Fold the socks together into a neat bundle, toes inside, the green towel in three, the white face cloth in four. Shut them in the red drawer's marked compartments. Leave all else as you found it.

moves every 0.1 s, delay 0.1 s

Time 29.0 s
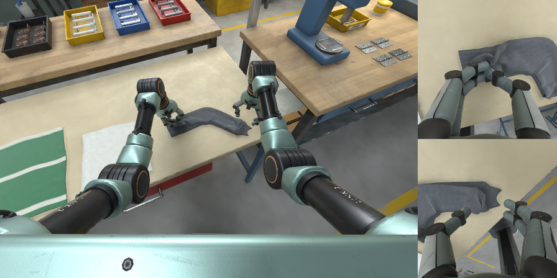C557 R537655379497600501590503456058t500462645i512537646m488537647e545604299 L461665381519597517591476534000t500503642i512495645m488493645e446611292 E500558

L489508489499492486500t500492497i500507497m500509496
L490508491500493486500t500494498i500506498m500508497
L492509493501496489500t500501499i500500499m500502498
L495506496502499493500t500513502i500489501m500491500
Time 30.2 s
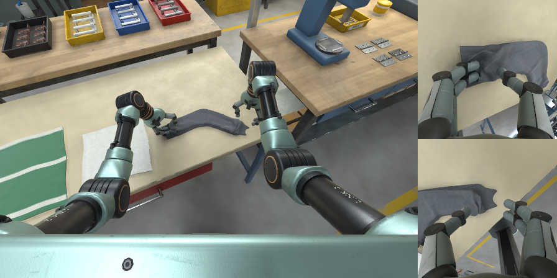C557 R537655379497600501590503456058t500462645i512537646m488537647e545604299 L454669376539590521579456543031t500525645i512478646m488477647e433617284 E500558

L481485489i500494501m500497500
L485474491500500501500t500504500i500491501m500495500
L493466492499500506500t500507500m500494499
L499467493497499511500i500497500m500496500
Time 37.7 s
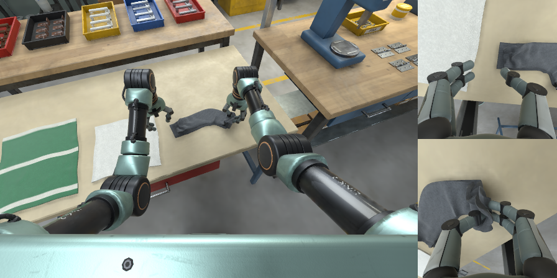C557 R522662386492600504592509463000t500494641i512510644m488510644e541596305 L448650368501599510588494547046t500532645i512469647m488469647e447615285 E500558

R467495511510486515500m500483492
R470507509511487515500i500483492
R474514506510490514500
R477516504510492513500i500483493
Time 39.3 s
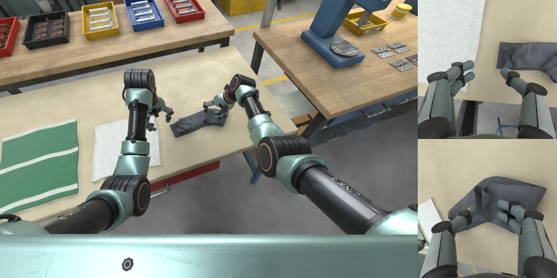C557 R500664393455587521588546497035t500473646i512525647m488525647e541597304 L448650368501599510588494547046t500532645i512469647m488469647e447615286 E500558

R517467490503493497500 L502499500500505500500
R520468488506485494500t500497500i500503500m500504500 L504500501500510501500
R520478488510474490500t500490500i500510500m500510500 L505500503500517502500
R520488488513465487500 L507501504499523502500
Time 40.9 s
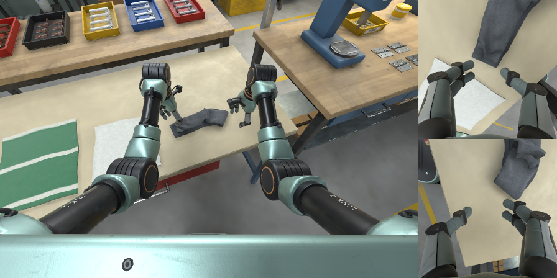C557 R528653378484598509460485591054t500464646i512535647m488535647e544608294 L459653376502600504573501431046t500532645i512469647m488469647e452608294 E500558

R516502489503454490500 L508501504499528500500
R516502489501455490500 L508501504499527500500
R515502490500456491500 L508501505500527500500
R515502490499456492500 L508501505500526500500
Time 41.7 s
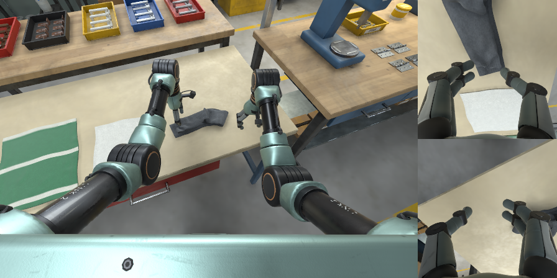C557 R541656370501600502400501495054t500464646i512535647m488535647e545611291 L465655380503600500508500400046t500532645i512469647m488469647e454601300 E500558

R504499497499488498500
hold
L500499498500500500500
hold
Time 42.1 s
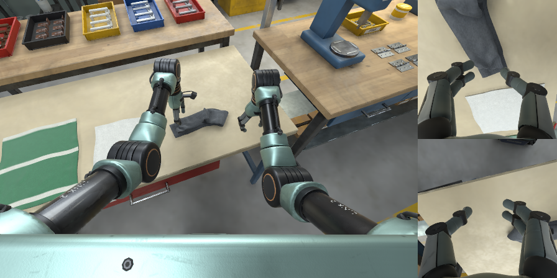C557 R542656369503600501402503480054t500464646i512535647m488535647e545612290 L466655381503600500500500400046t500532645i512469647m488469647e454600302 E500558

hold
hold
R499499499
R499499500
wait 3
B501504504
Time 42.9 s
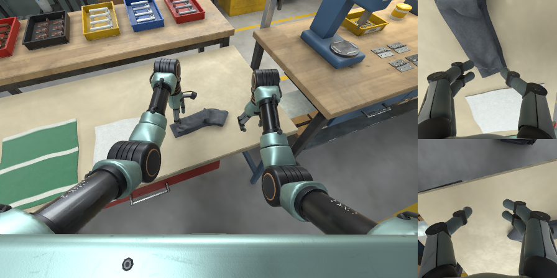C557 R542656370503600501402503481054t500464646i512535647m488535647e545611291 L466655381503600500500500400046t500532645i512469647m488469647e454600302 E500558

B502514515
B504530531
B505544546
B506554556
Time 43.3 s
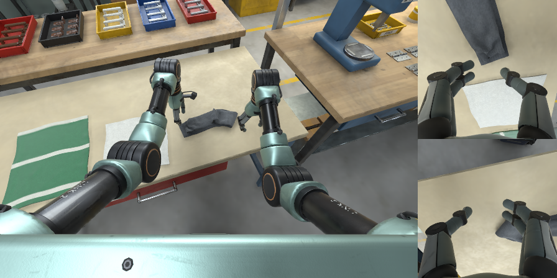C557 R541656370502600501402502481054t500464646i512535647m488535647e545611290 L465655381502600500500500400046t500532645i512469647m488469647e454600302 E500558

B506561562
L499498498 B506560562
B505553555
B504544547
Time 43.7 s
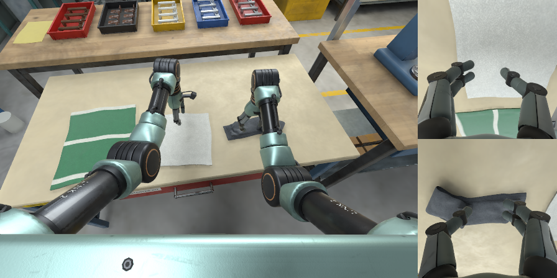C558 R543656369504600500402504481054t500464646i512535647m488535647e551611288 L467656380504600500500500400046t500532645i512469647m488469647e460600301 E500558

B503529532
B502513515
R505500499
hold
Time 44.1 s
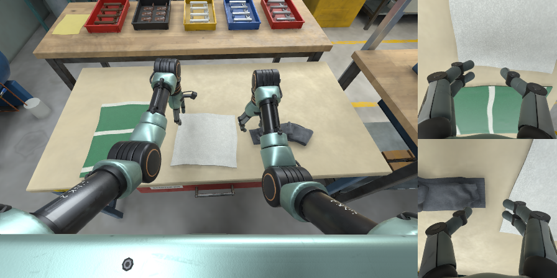C557 R544656370504600501402504481054t500464646i512535647m488535647e548611291 L468655381504600500500500400046t500532645i512469647m488469647e457600301 E500558

hold
hold
hold
hold
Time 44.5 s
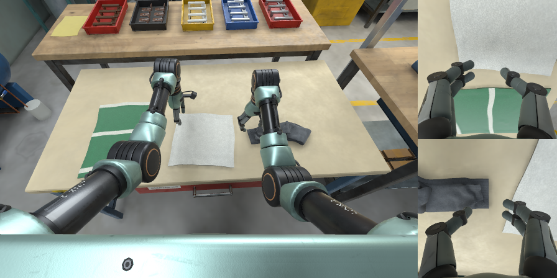C557 R542656370503600501402503481054t500464646i512535647m488535647e544611291 L466655381503600500500500400046t500532645i512469647m488469647e454600302 E500558

hold
hold
R501500499
R503509497
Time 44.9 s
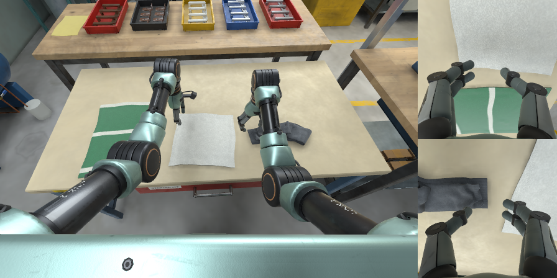C557 R542656370503600501402503481054t500464646i512535647m488535647e545611291 L466655381503600500500500400046t500532645i512469647m488469647e454600302 E500558

R506520496500499500500
R509528494500498500500
R509529495
R507524495500499500500
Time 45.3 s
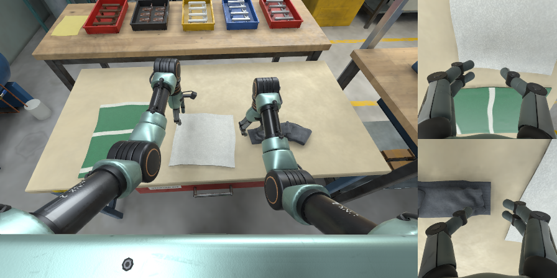C557 R545665368503600500402503479054t500464646i512535647m488535647e547613289 L466655381503600500500500400046t500532645i512469647m488469647e454600302 E500558

R505516496
R503509497501499500500
R501505498
R500503499
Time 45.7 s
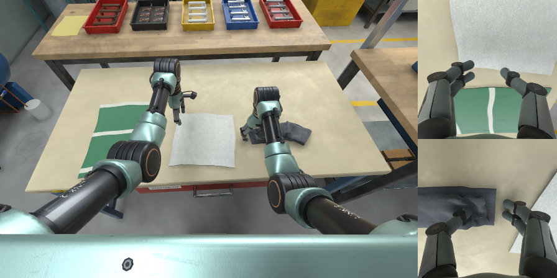C557 R547671368503600501402503478054t500464646i512535647m488535647e549614287 L466655381503600500500500400046t500532645i512469647m488469647e454600302 E500558

R500503499
hold
Rt500503500i500497500m500498500
R502503499t500505499i500496499m500496499
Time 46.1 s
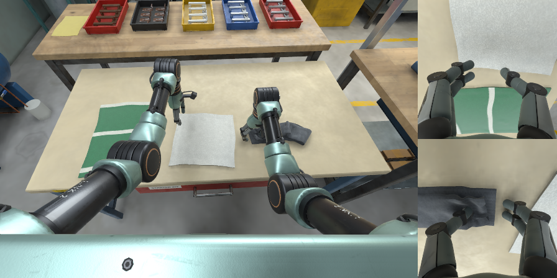C557 R547672368503600501403503478054t500464646i512535647m488535647e549614288 L466655381503600500500500400046t500532645i512469647m488469647e454600302 E500558

R503503500t500512497i500491498m500491498
R503502499t500521495i500484497m500484497
R503502499t500524493i500482496m500481496
R503501499t500521493i500483496m500483496
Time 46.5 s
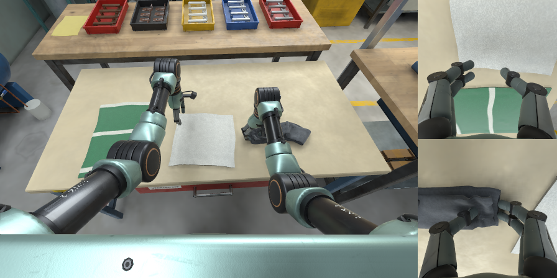C557 R548672368504600501403504478027t500479642i512523644m488523644e549614288 L466655381503600500500500400046t500532645i512469647m488469647e454600302 E500558

R503500499t500511497i500489498m500489498
R503500500t500500502i500497501m500497501
R503501500t500495504i500501502m500501502
R504501500t500493504i500503502m500503502
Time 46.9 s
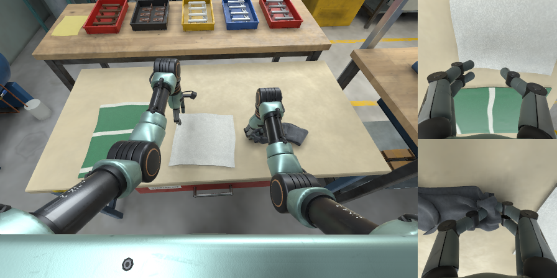C557 R549673368503600501403503478005t500491639i512513643m488513643e550614288 L466655381503600500500500400046t500532645i512469647m488469647e454600302 E500558

R504502499t500489506i500507503m500506503
R505503499t500494504i500503502m500502502
R505504499t500500501i500498500m500498500
R506504500t500510497i500490497m500489497
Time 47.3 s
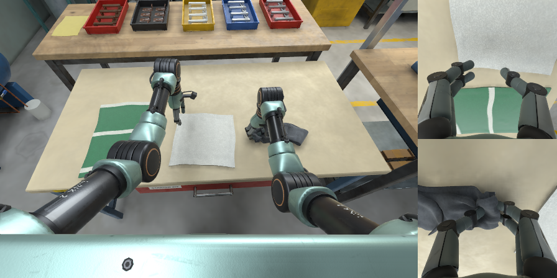C557 R550672369503600502403503478013t500487643i512517645m488516646e551614289 L466655381503600500500500400046t500532645i512469647m488469647e454600302 E500558

R507504500t500518491i500483493m500482493
R506502499t500518491i500482493m500482493
R505501499t500516492i500484494m500484493
R506502499t500516492
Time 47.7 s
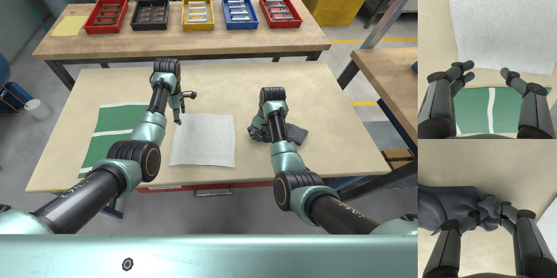C557 R552673369503600501403503478000t500494640i512510643m488509644e553614289 L466655381503600500500500400046t500532645i512469647m488469647e454600302 E500558

R507502500i500484493m500484493
Rt500517491
Ri500483493m500483493
hold
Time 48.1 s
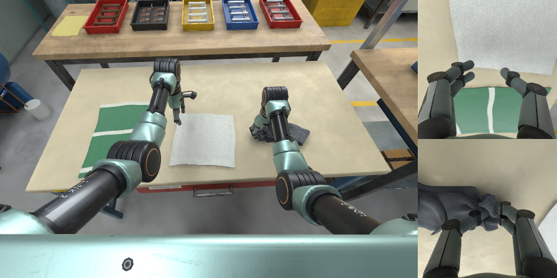C557 R554673370503600501403503478000t500495641i512510644m488509644e554614289 L466655381503600500500500400046t500532645i512469647m488469647e454600302 E500558

Rm500483492
R501503498t500518490m500482492
Ri500483492
R502502498
R506492499i500482492
R512479501500501501500m500482491
R520468504501503504500
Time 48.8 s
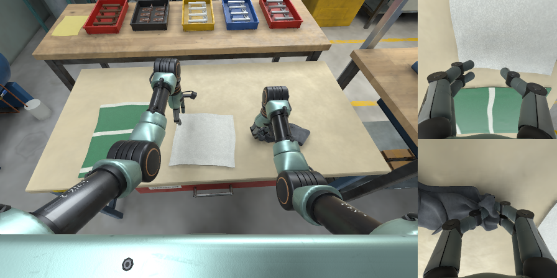C557 R555672370503600501403503478000t500495641i512509644m488509645e555614289 L466655381503600500500500400046t500532645i512469647m488469647e454600302 E500558

R527463504501506508500t500519489m500482491
R534460505501508512500i500482491
R537461506501509514500
R541470505501510516500
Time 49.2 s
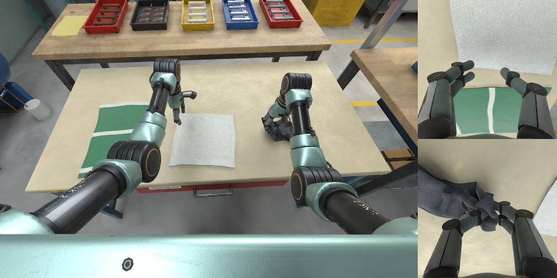C557 R565658371493600502401494485000t500495641i512509645m488509645e566612291 L466655381503600500500500400046t500532645i512469647m488469647e454600302 E500558

R542486502501510518500
R542503499502509519500
R540516496502508520500
R539525494502508520500
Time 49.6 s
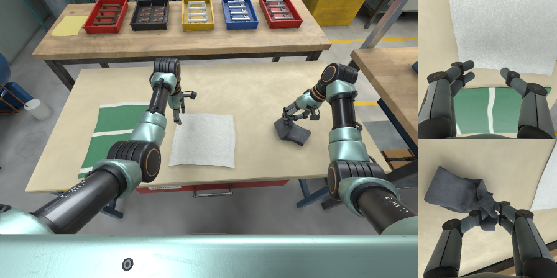C557 R581651373470595507405470498000t500495641i512509645m488509645e585605291 L466655381503600500500500400046t500532645i512469647m488469647e454600302 E500558

R538526494503508518500
R532521495503506514500t500511494i500488495m500488495
R525516496502504511500t500495501i500502499m500502499
R516510497501503505500t500482504i500513501m500513501
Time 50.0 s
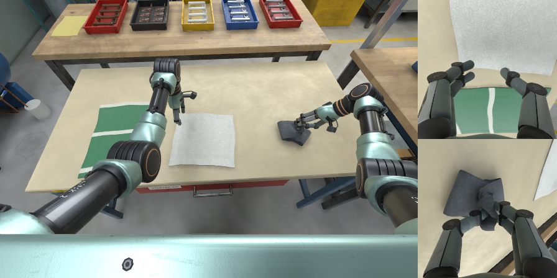C557 R596661372448584513415447506000t500495641i512509645m488509645e596599291 L466655381503600500500500400046t500532645i512469647m488469647e453600302 E500558

R508504497499502498500t500480504i500515501m500516501
R503500497498501494500t500483503i500513502m500514502
R502498497498500493500t500493501i500506501m500506501
R502499497498500493500
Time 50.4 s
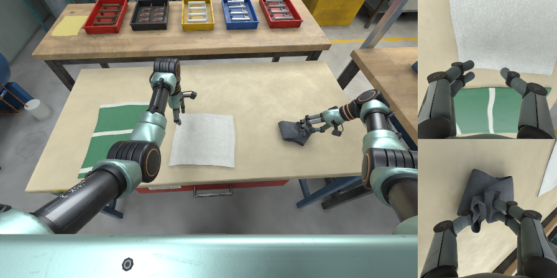C557 R602664371447584514417446509029t500476645i512523646m488522646e597595294 L466655381503600500500500400046t500532645i512469647m488469647e453600302 E500558

R503499498498500493500t500501500
R505499498498500492500
R507499498497500490500
R511499497496500488500
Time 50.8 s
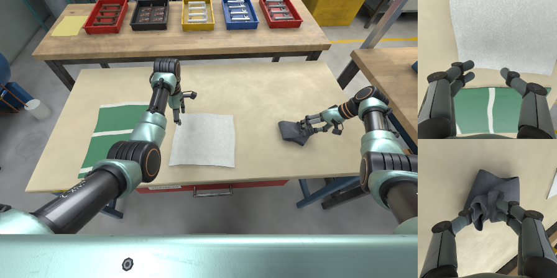C557 R604664371456589512411455510033t500475646i512524647m488524647e597597293 L466655381503600500500500400046t500532645i512469647m488469647e453600302 E500558

R515499496496500484500
R517498496496500482500
R518496496496500482500
R514482497496501486500
